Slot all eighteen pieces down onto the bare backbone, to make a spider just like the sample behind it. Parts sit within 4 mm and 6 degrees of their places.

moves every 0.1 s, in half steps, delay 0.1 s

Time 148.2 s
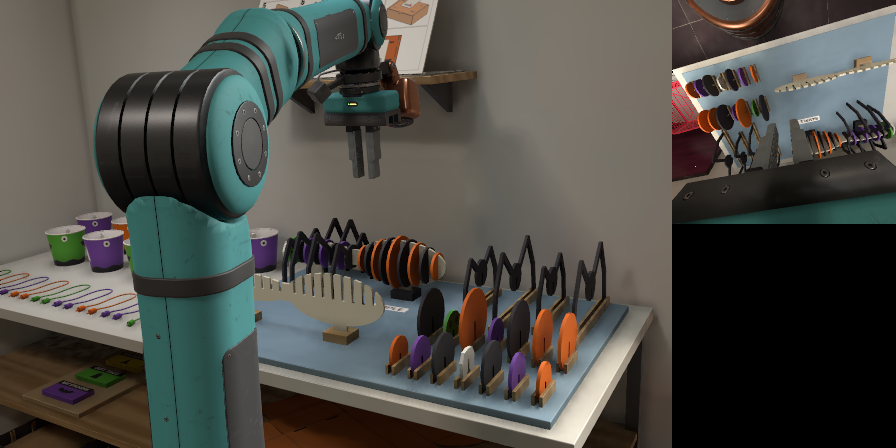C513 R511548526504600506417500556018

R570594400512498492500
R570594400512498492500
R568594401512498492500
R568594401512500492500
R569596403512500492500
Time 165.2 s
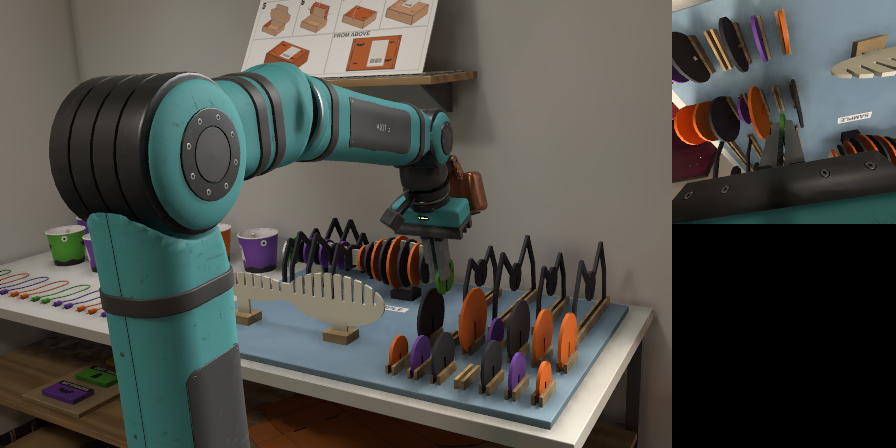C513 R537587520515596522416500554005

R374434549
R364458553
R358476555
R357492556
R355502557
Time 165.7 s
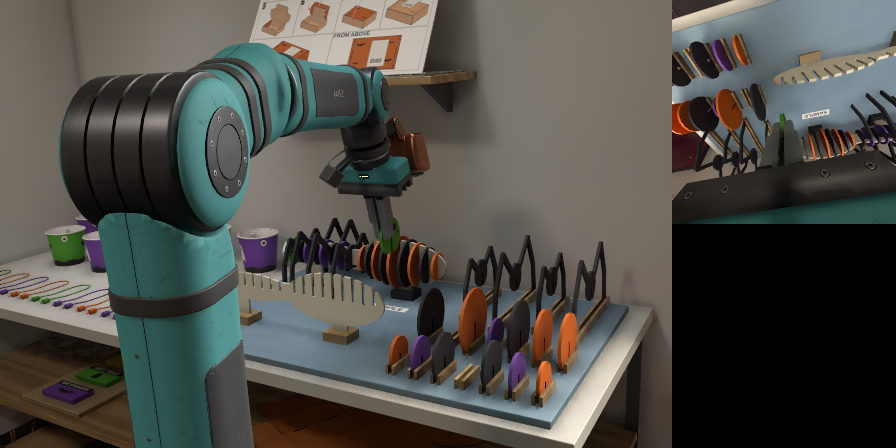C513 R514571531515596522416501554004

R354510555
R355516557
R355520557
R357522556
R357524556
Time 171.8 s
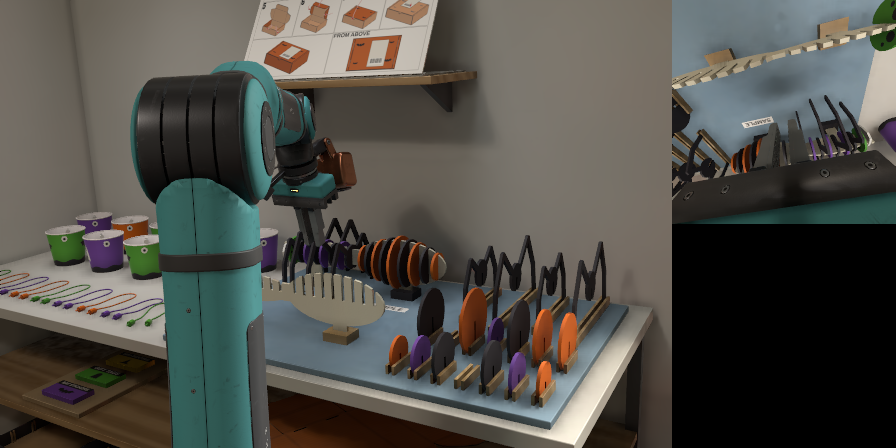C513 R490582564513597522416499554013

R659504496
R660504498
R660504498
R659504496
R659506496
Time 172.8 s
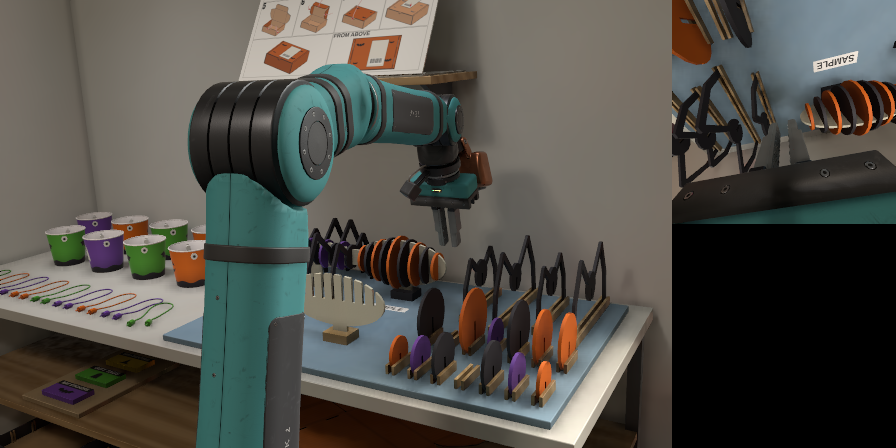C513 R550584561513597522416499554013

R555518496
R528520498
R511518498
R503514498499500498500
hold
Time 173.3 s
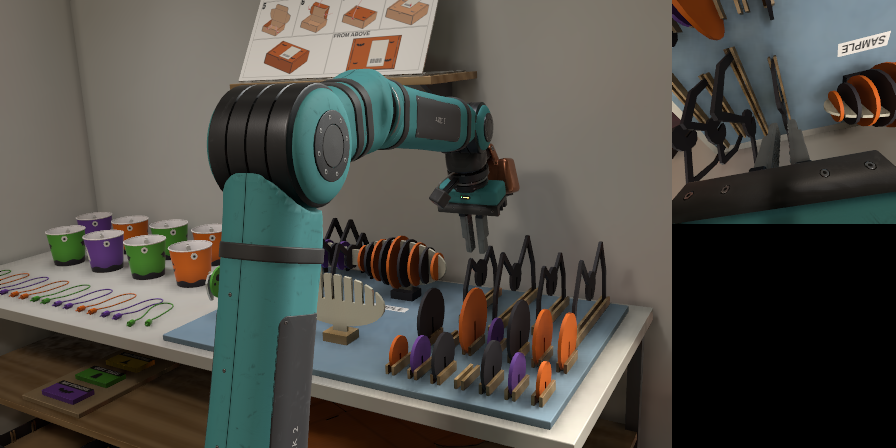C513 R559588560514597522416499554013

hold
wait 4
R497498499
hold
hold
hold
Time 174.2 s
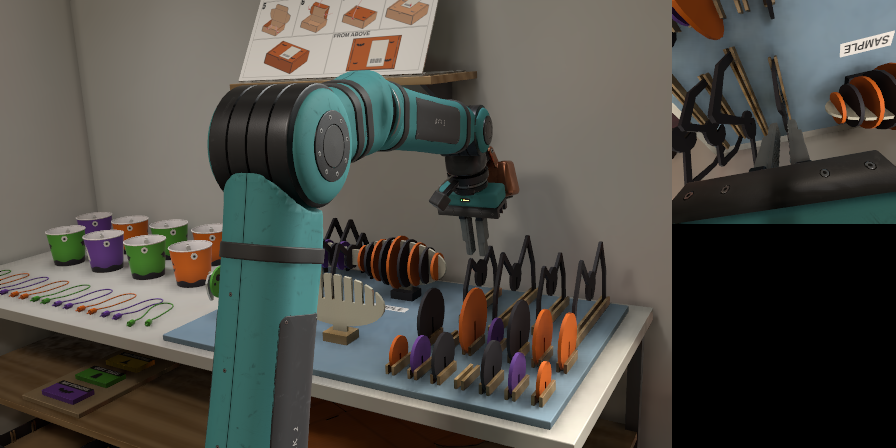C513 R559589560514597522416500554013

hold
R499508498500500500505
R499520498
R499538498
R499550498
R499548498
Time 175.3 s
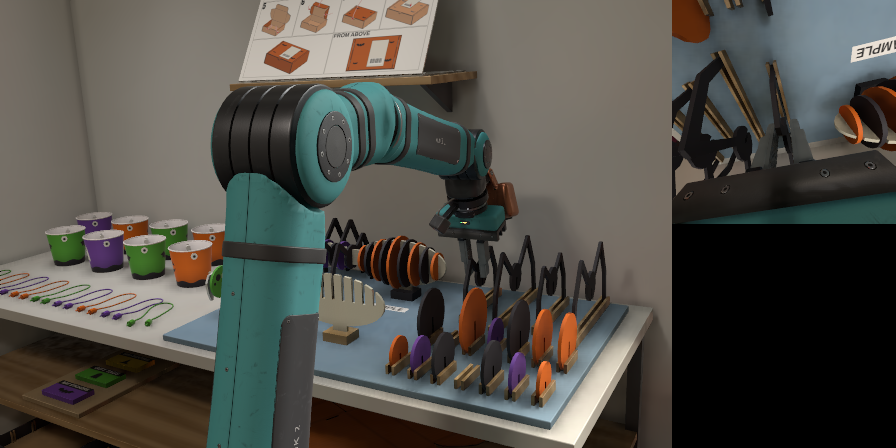C513 R559599560514597522416500554018

hold
R499498498500500500482
hold
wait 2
R499488498
R501472497
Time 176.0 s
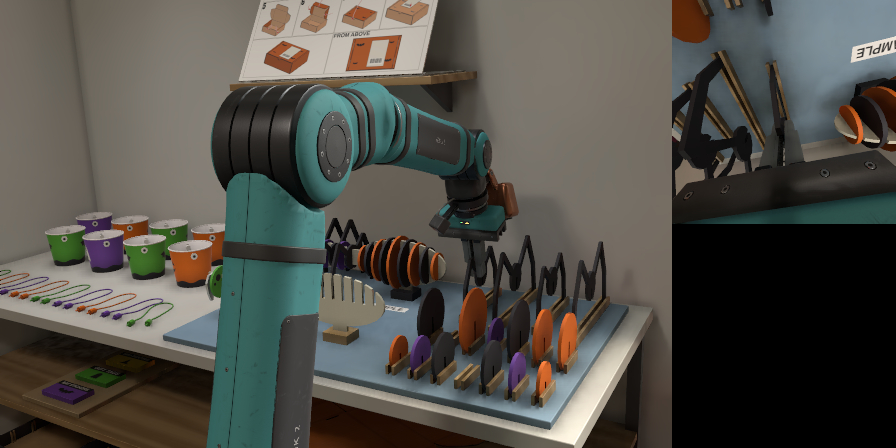C513 R559599560514597522416500554005

R499440498
R496402498
R481376496
R454366497
R423376497
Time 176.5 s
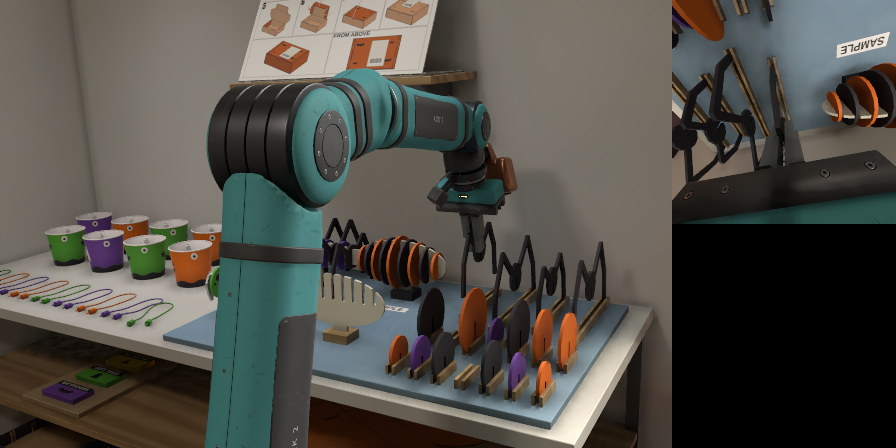C513 R559588560514597522416500554005

R393394495
R369418495
R357440495
R347460495
R344474494
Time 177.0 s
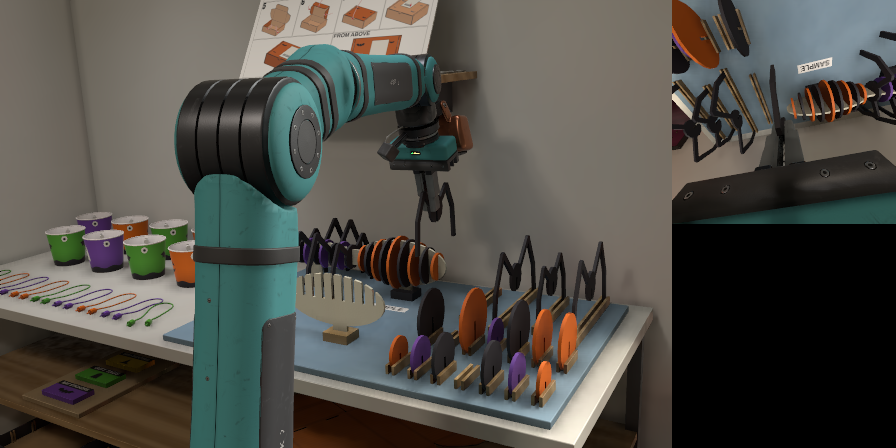C513 R536567561515597522416501554005

R342484495
R341488494
R341494494
R341498494
R341500494
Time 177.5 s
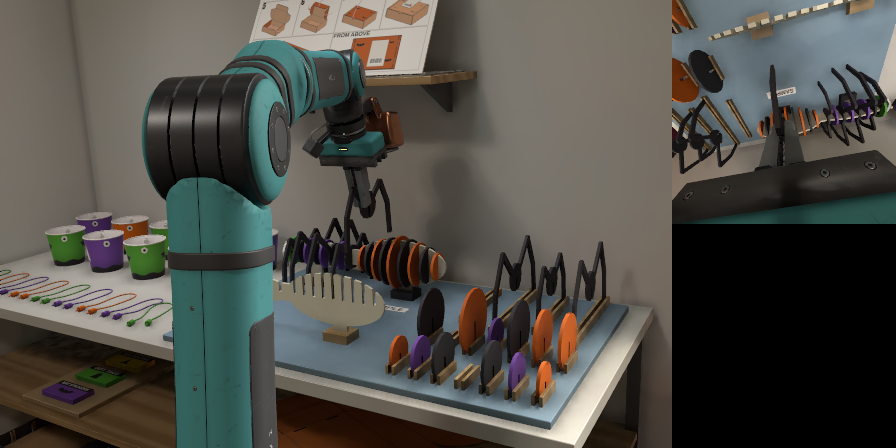C513 R506565562515597522416501554005

R341502494
R341506494
R341510494
R344516494
R344524494
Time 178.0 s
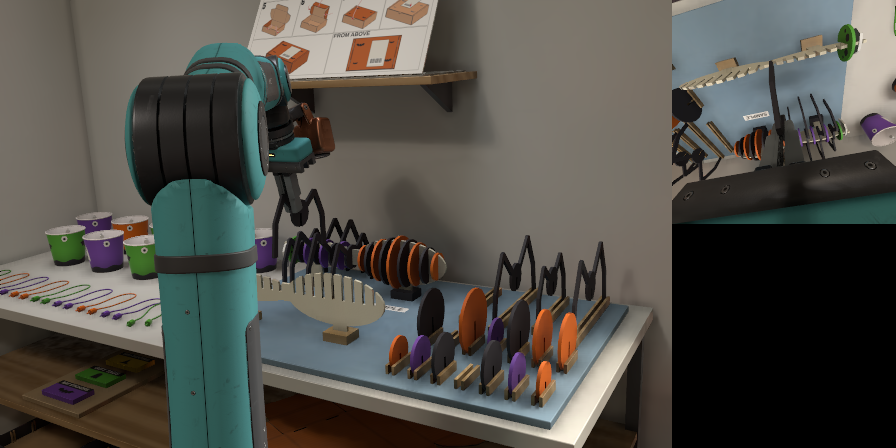C513 R478566563515597522416501554005

R351534494
R364548495
R388560496
R417570495
R446568495
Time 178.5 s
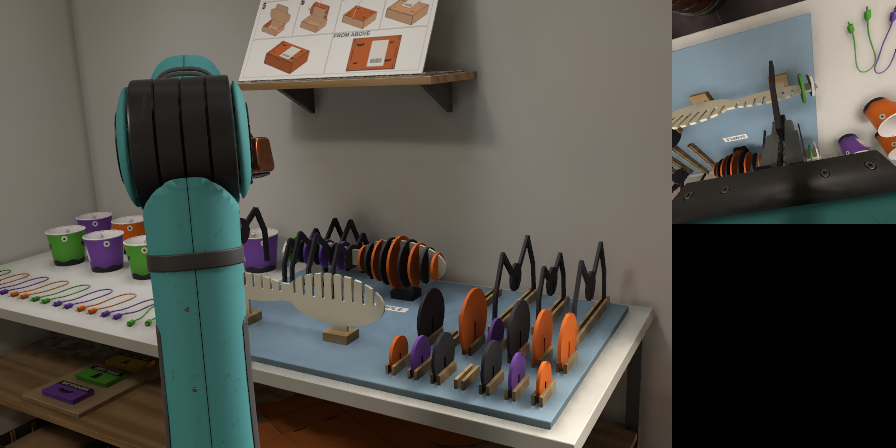C513 R450573564515597522416501554005

R471558496
R488544496
R498528497
R501516497
hold
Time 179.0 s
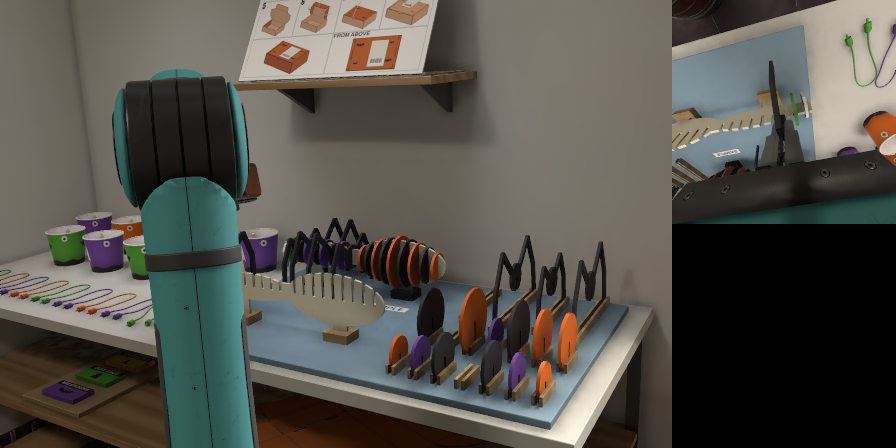C513 R443584564514597522416500554005

hold
hold
hold
R501496497
hold
R502494496
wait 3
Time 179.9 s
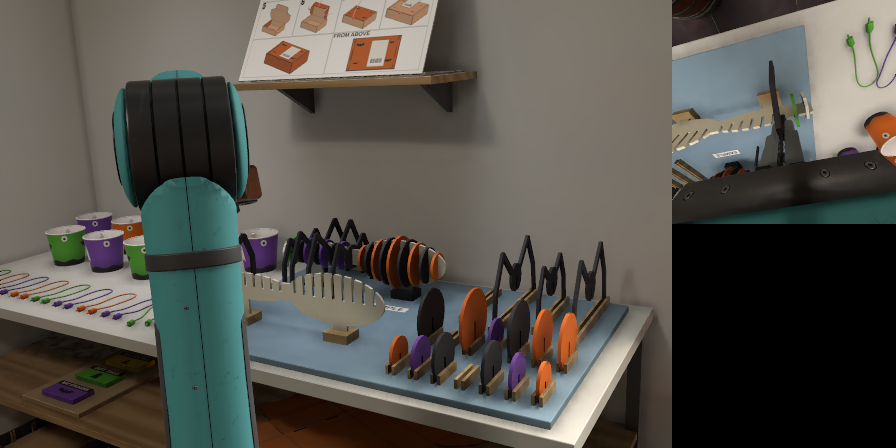C513 R443585564514597522416500554005

hold
R501492497
R501488497
R501480497
R501478497
R501484497503500498500
R501494497507500496500
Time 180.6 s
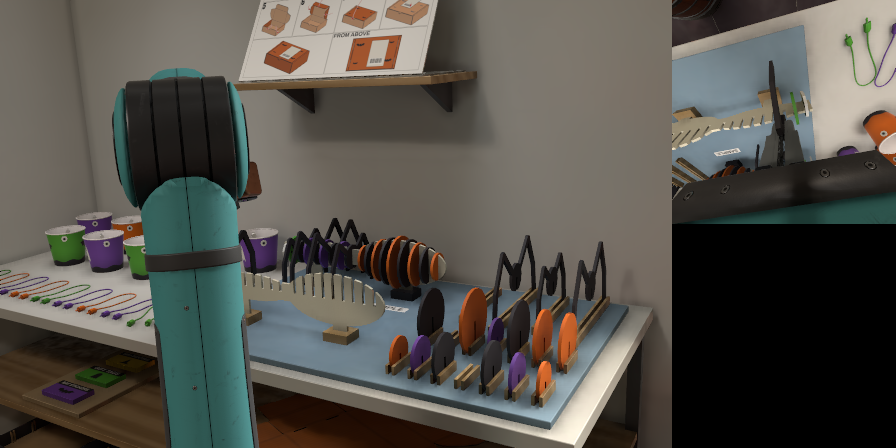C513 R443584564514597522416500554005

R501504497511500495500
R501508497513500494500
hold
hold
hold
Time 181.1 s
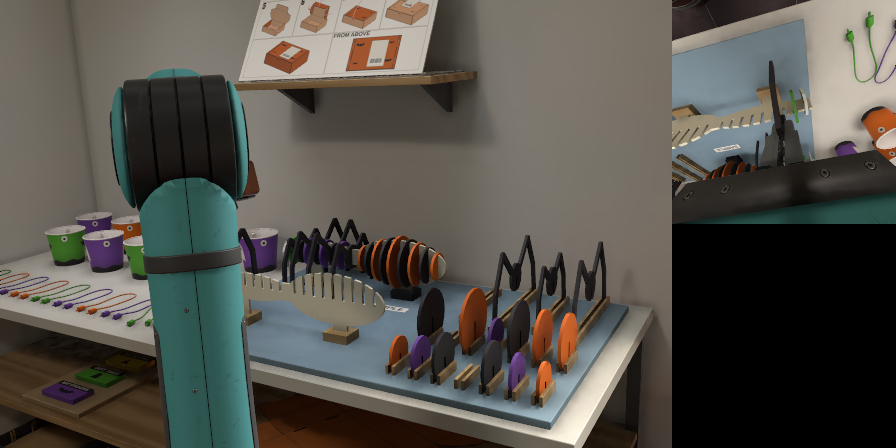C513 R443584564517595527416500554005

R502498499502500499500
hold
hold
hold
R501504497
R501512497
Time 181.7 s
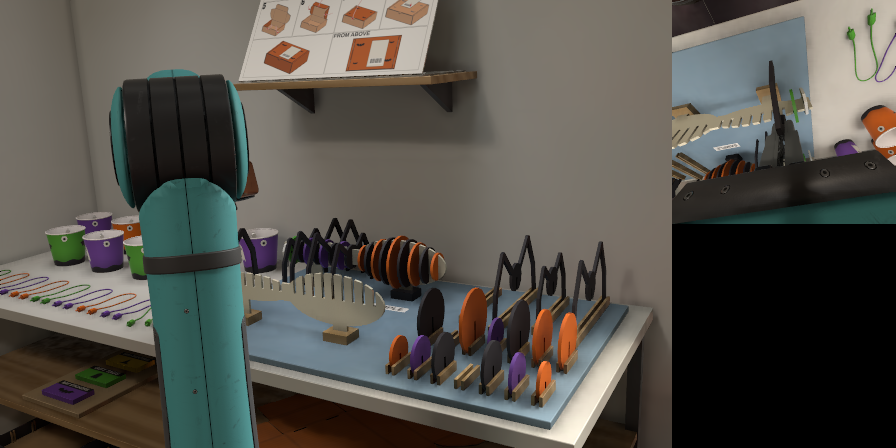C513 R443584564518594528416500554005

R501524497
R501530497
R501536497
R501538497
R501540497
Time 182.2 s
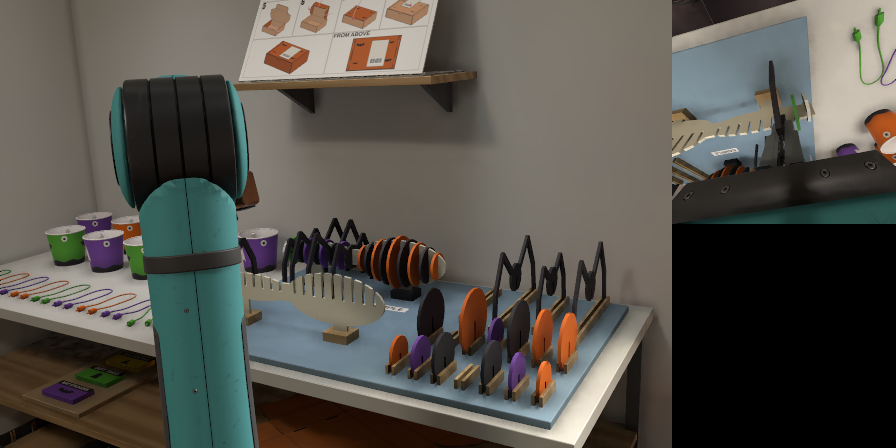C513 R443590564518594528416500554005

R501538497
R501534497
R501526497
R502516496
hold
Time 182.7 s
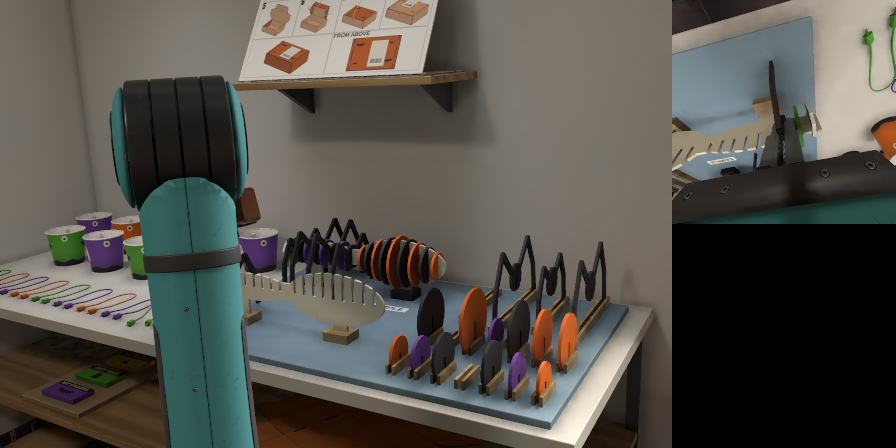C513 R443597564518594528416500554005

hold
hold
R503498498500502500510
R503498498500502500508
hold
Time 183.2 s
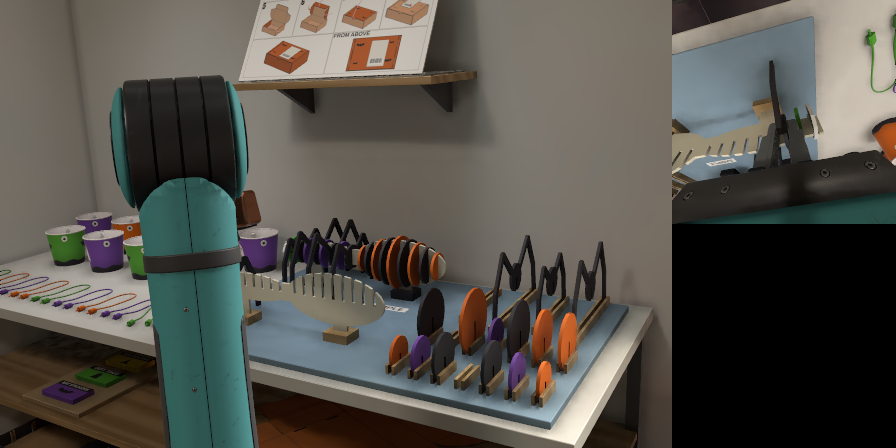C513 R443598564518594528416500554015

hold
R501494497
R501480497
R501460497
R501426497
R506400494
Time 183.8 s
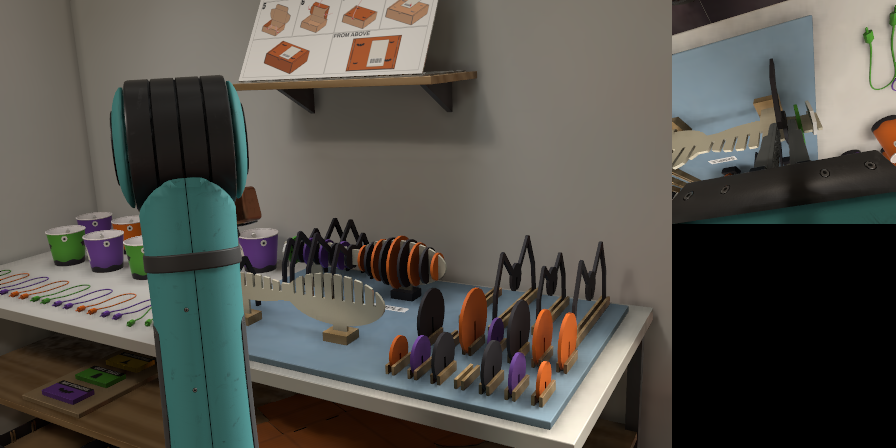C513 R444595564518594528416500555013

R519394482
R543406467
R572434446498500501500
R598460427
R616484415497500502500
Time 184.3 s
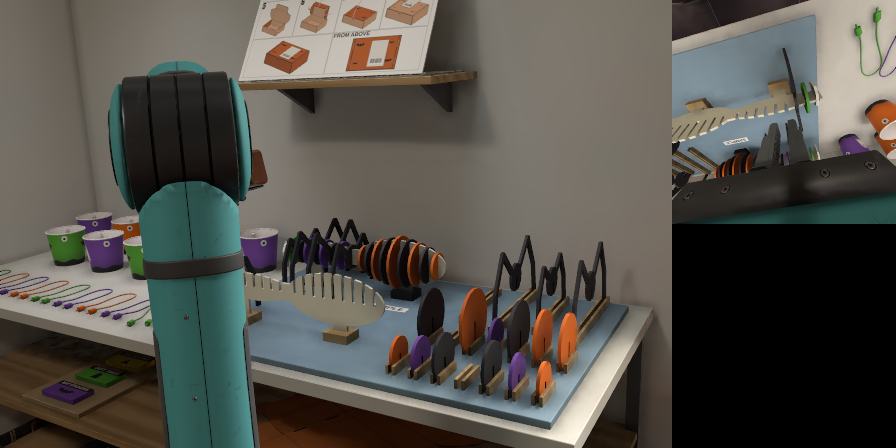C513 R450578559518594528416500554013

R623502407
R627516405
R625524406497500499500
R627528405496500501500
R625528406
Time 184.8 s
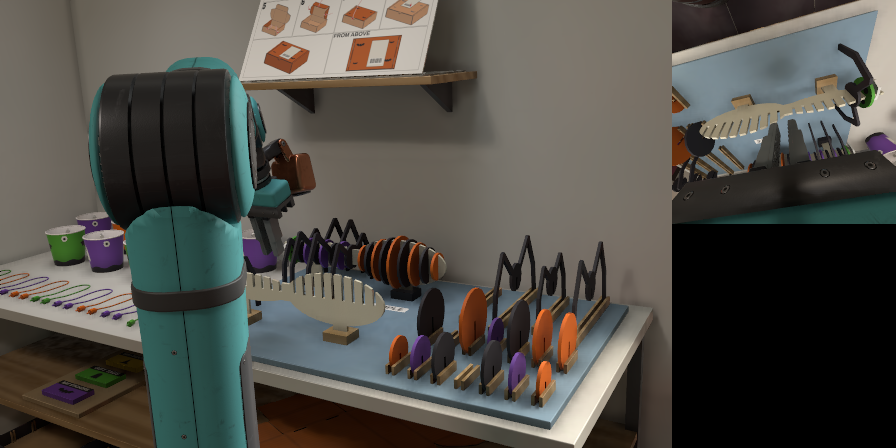C513 R472580540517595527416500554013

R625528406
R624528405497500499500
R624528405496500501500
R624530405
R624530405
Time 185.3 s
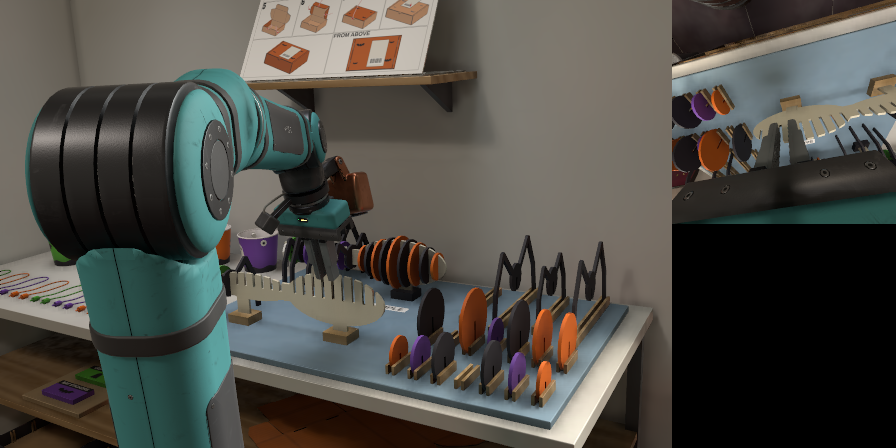C513 R492585522516596525416500554013

R624530405497500499500
R620528407497500499500
R614528411
R595534426497500499500
R572536442
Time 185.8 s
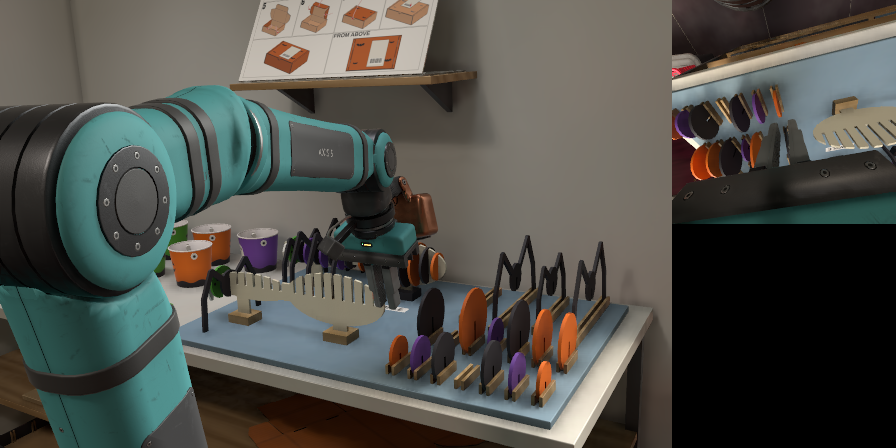C513 R517592501514596523416499554013

R544538465497500499500
R524534482
R509524492
hold
hold
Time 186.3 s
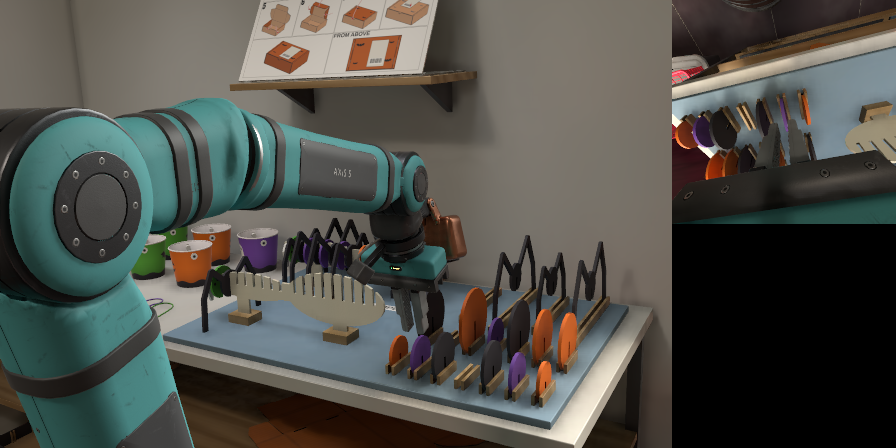C513 R524599495514597522416500554013

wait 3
R498498501
hold
R498500501
hold
hold
R499508498500500500506
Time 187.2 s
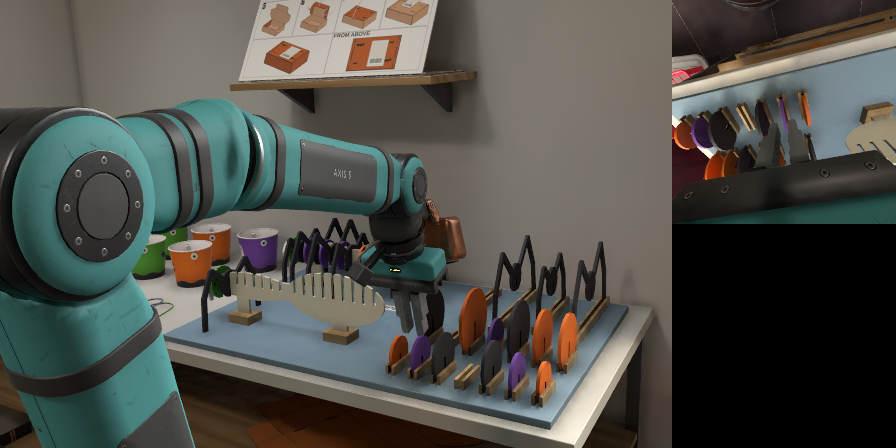C513 R524599495514597522416500554013

R497520499
R497534499
R499544498
R499540498
R499532498
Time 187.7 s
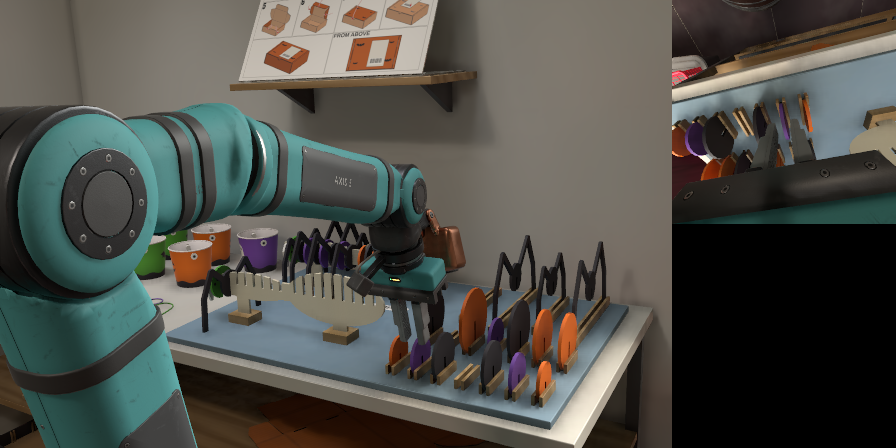C513 R524603495514597522416500554019

R499518498
R499508498
hold
hold
hold
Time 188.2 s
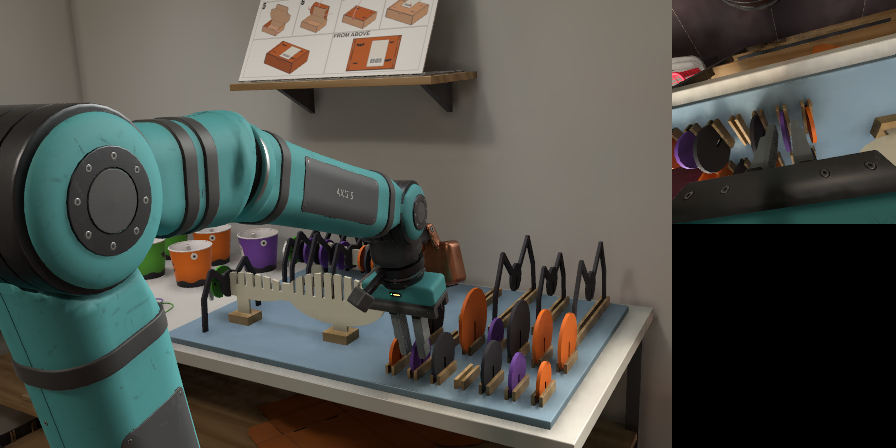C513 R524608495514597522416500554019

R499498498500500500482
hold
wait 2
R499490498
R499474498
R499444498
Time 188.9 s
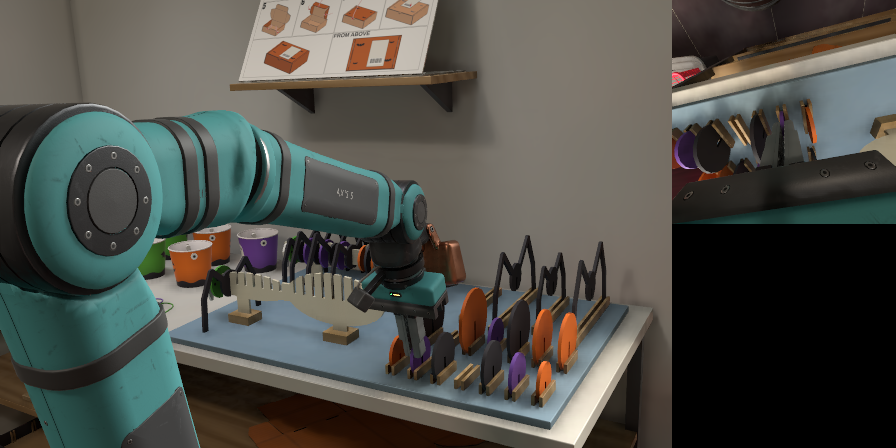C513 R524608495514597522416500554004

R497410499
R487384509
R470372523
R446382541
R422400560
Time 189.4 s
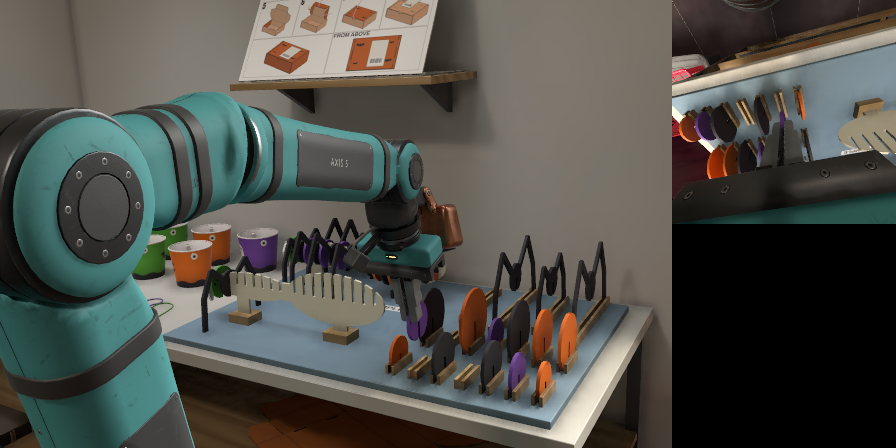C513 R522592496514597522416500554004

R402424573
R391444581
R382462587
R382476589
R378488592
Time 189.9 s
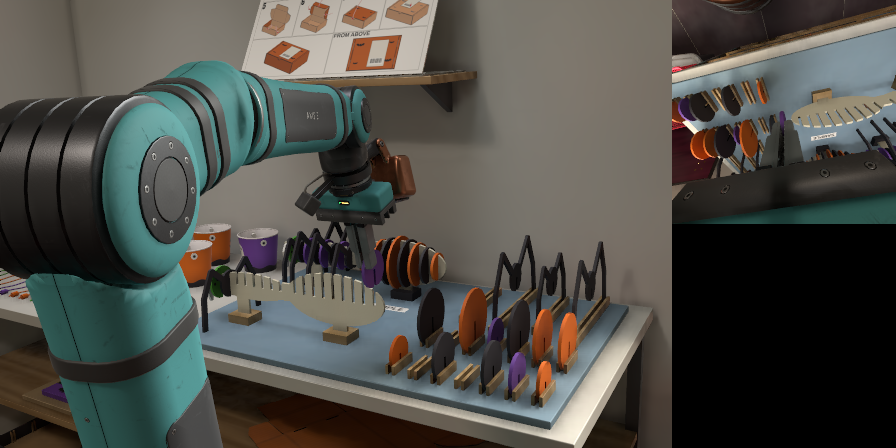C513 R506577511515597521416501554004

R378496592
R378500592
R378504592
R378506592
R378508592
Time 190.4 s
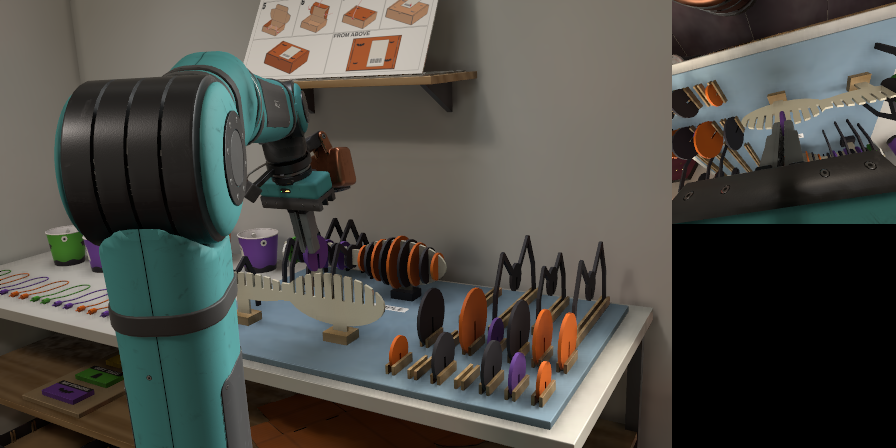C513 R484575530515597521416501554004

R378508592
R380508590
R383506588
R390506584
R404508572
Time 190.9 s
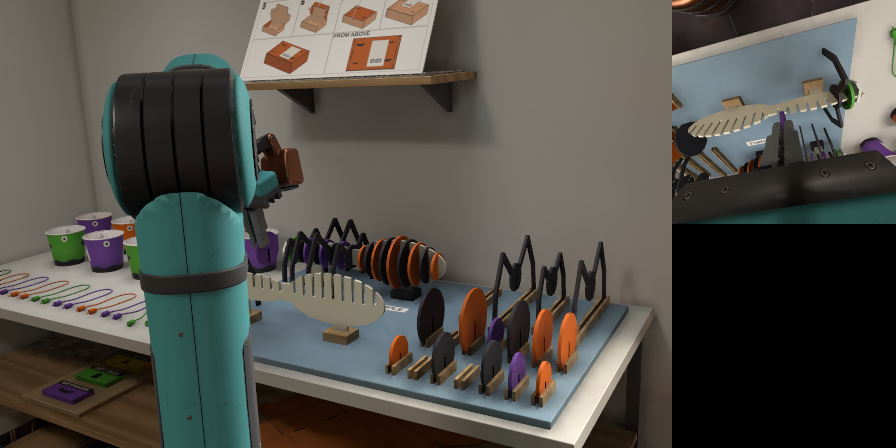C513 R464577547515597521416501554004

R424512556
R448516537
R473520521
R488518508
R496516501
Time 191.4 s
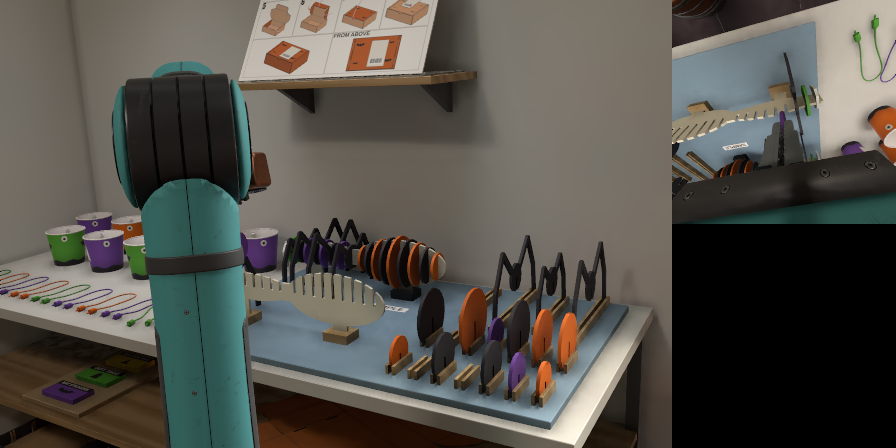C513 R448580561514597521416501554004

R499510498
hold
hold
hold
hold
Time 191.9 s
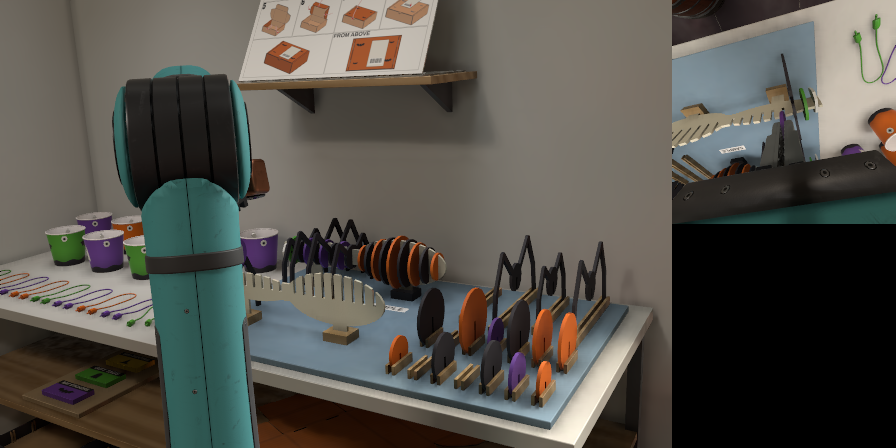C513 R447583562514597522416500554004

hold
hold
R502496496
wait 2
R502504496
R502512496
R502522496
R501530497
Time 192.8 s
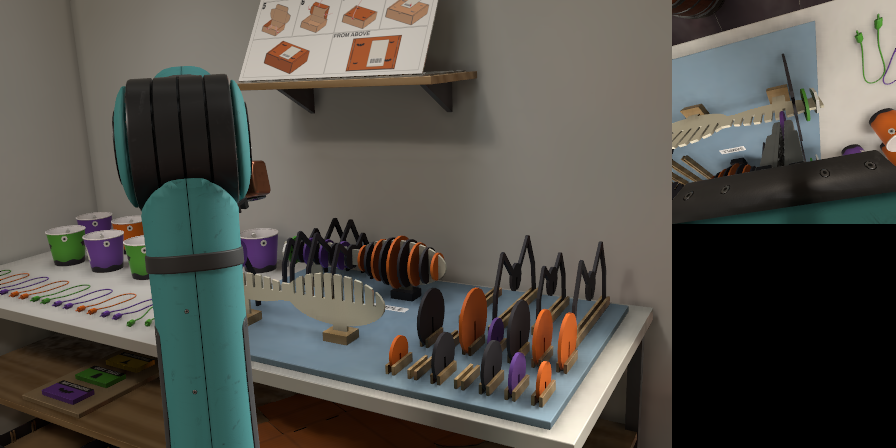C513 R448583562514597522416500554004

R501538497
R501542497
R501546497501500502500
R501546497
R499538496
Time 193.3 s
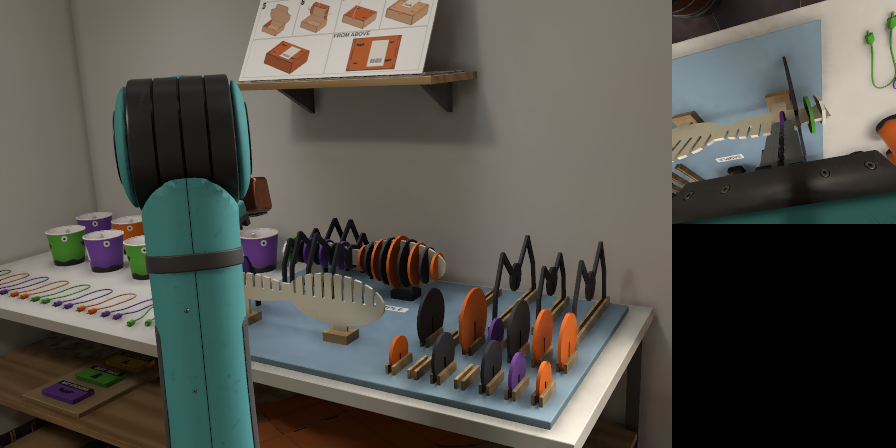C513 R448592562514597522416500554004

R501530497
R502516496
hold
R504500495
hold
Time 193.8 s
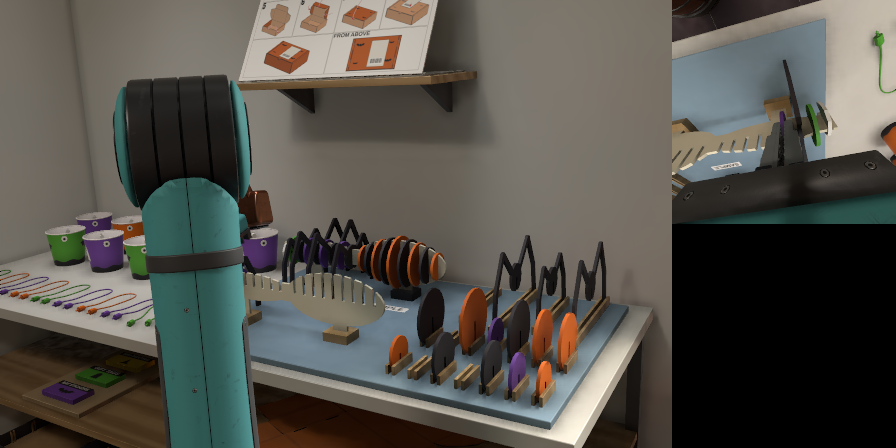C513 R448597562514597522416500554004

hold
hold
R502498496499502498510
R502498496499502498509
hold
hold
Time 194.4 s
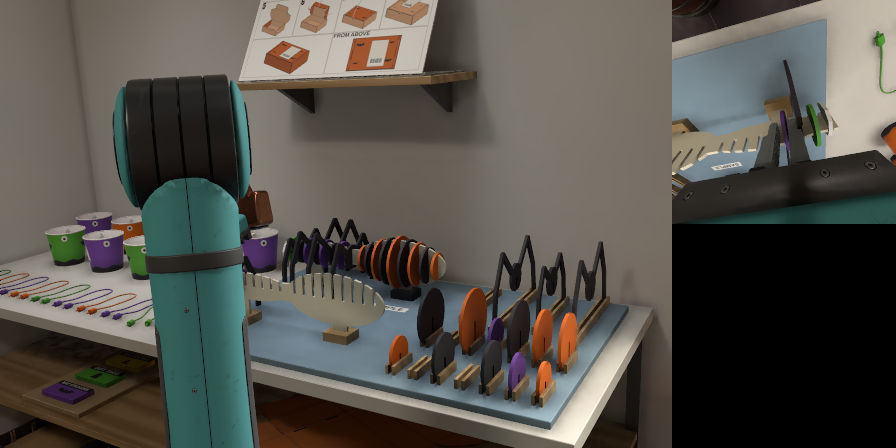C513 R448597561514597522416500554013

R501494497
R501480497
R501462497
R502428499
R506402498
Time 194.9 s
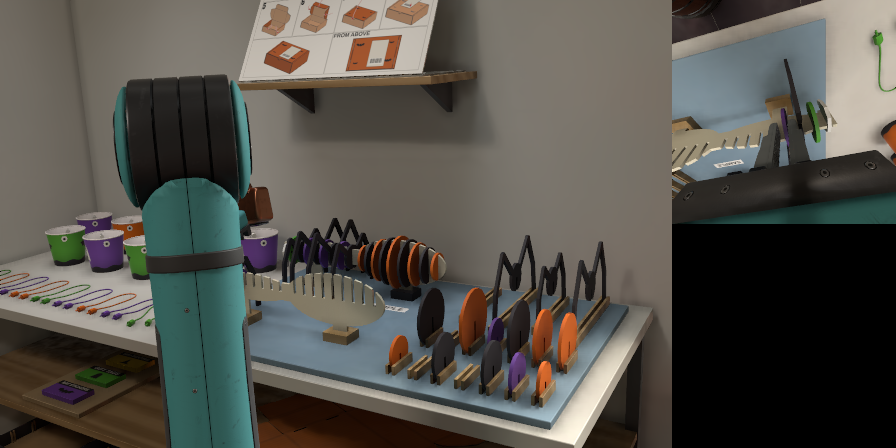C513 R448594561514597522416500554013

R522394497
R545402496
R583426495
R615448495
R638470494
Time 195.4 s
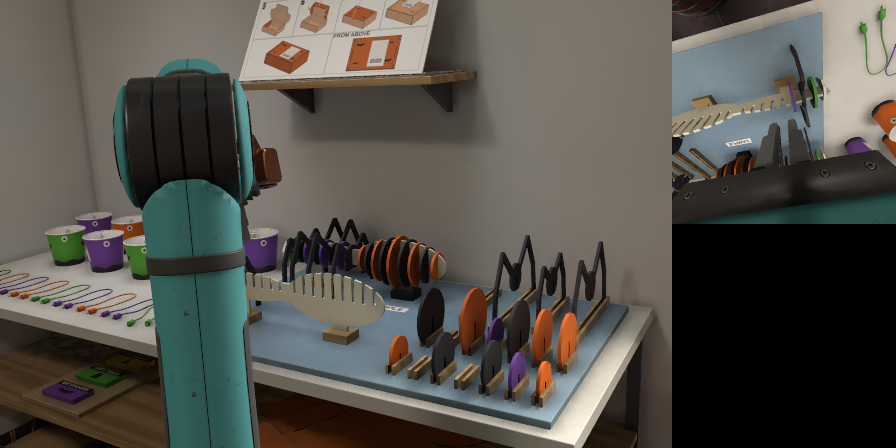C513 R455577561514597522416500554013

R648486494
R653498494
R653506494
R653512494
R653512494
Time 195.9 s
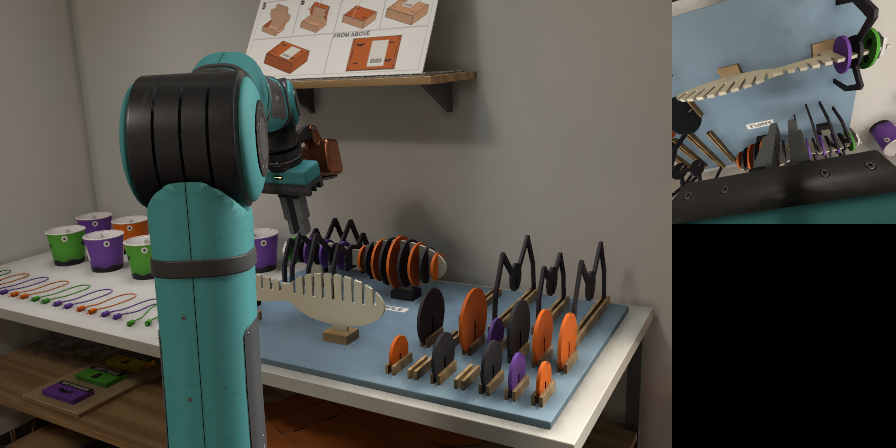C513 R484575559514597522416500554013

R651514492
R653512494
R653514494
R653512494
R651512492
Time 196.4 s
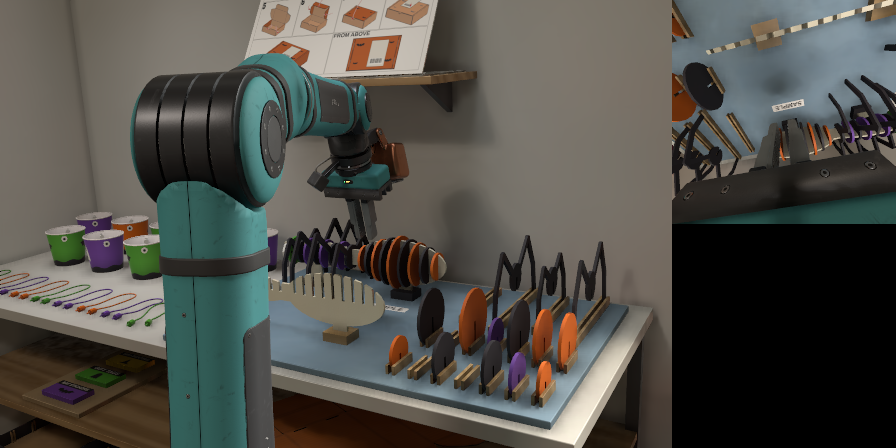C513 R513578556514597522416500554013

R651512492
R651512492
R653514494
R653514494
R653512494
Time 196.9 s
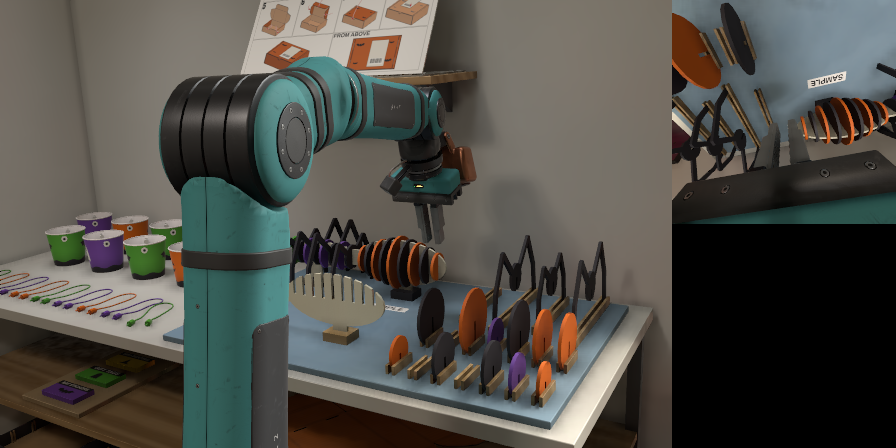C513 R542581554514597522416500554013

R645512494
R635512493
R610514496
R583516495
R551520497
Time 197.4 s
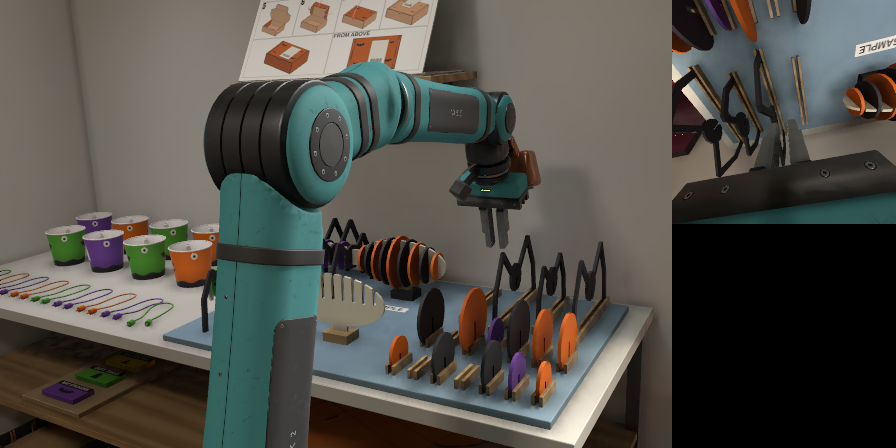C513 R568584551514597522416500554013

R525520498
R509518499
R502514499
hold
R499502498
